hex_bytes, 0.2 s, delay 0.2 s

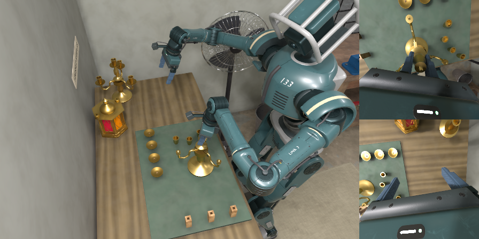R -94 798 1090, -34 94 0, -31 -11 94, 110. L 62 882 744, -25 97 6, 22 0 97, 27. Base. Camera 1081, -2 72 70, 100 3 0

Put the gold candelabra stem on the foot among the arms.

8008008008008008000007F3800838800800800DA3800800800
